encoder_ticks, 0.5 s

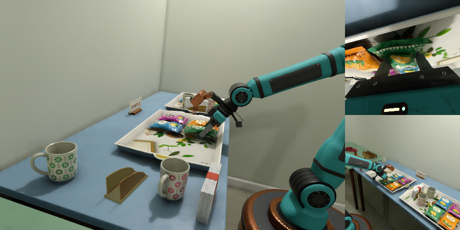R joints -3 -17 136 -5 29 8, 550 18 30, 54 -1 -84, 2 100 0, 61. Camera 506 887 366, 21 -93 -31, -96 -25 11
2011,1850,3593,1992,2382,2140,61

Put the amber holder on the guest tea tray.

2010,1855,3600,1988,2372,2143,97
